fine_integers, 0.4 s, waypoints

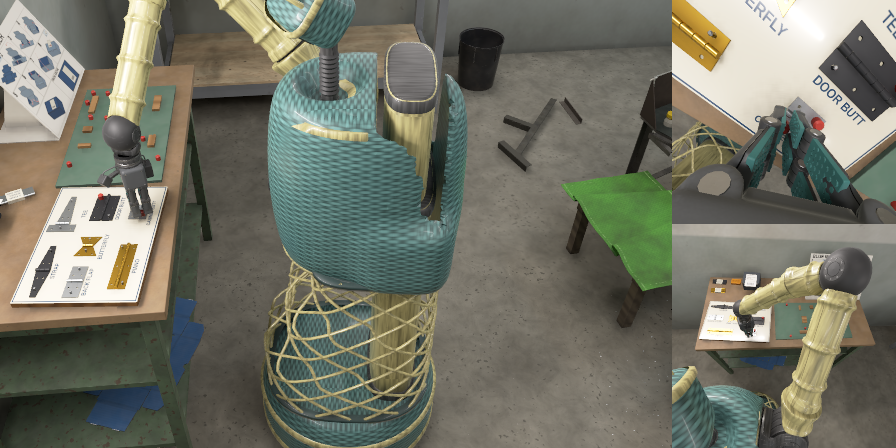R 536 29 51, 0 0 -100, 47 -88 0, 8. Base. Camera -41 1354 1208, 4 -74 -67, -100 -5 0
53613,2908,5064,30468,7579,-74,827,0,0,0

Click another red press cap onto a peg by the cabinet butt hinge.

53581,2867,3896,30468,7574,-78,458,1,1,1
